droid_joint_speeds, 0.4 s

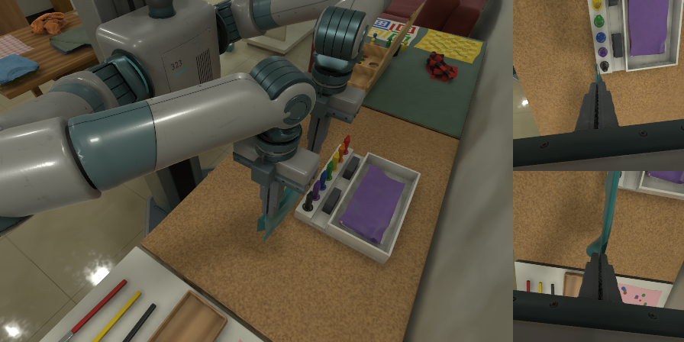R joints 122 46 -105 110 -66 91 151, 537 -250 248, -1 0 -100, 100 1 -1, 3. L joints 111 9 -90 92 -69 92 -5, 537 -61 252, -1 -1 -100, 100 1 -1, 3. Torso joints 573. Base. Camera 681 -521 711, -36 55 -76, 84 55 0

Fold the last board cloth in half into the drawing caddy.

[-0.13, -0.42, 0.04, -0.52, -0.01, -0.01, -0.10, 0.99, -0.06, 0.18, -0.03, -0.26, -0.10, 0.11, -0.46, 1.00, 0.000, 0.000, 0.000, 0.000]
